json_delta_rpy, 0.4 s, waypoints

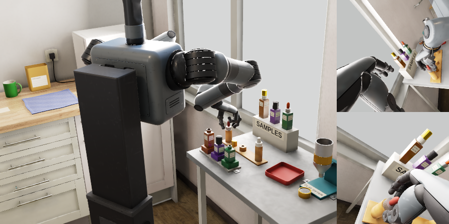R 614 -46 94, 3 -2 -100, 74 -67 4, 36, tips 17 20 124, 26 73 125, 6 72 125, -13 41 66. L 684 170 285, 8 -26 -96, -27 92 -27, 96, tips 17 13 122, 29 -106 123, 6 -107 125, -18 -107 121. Camera -948 -857 898, 74 55 -38, 58 -82 -6

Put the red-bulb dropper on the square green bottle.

{"right": {"position": {"x": 0.1, "y": -0.4, "z": -4.1}, "rotation": {"roll": 0.1, "pitch": -0.2, "yaw": 0.0}, "grip": 0.20, "thumb": {"thumb_x": 0.0, "thumb_y": 7.4, "thumb_z": 0.0}, "index": {"index_x": -1.4, "index_y": -10.1, "index_z": 0.0}, "middle": {"middle_x": 0.0, "middle_y": -10.0, "middle_z": 0.0}, "ring": {"ring_x": -0.2, "ring_y": 0.1, "ring_z": -0.5}}, "left": {"position": {"x": -0.2, "y": 0.2, "z": 0.0}}}
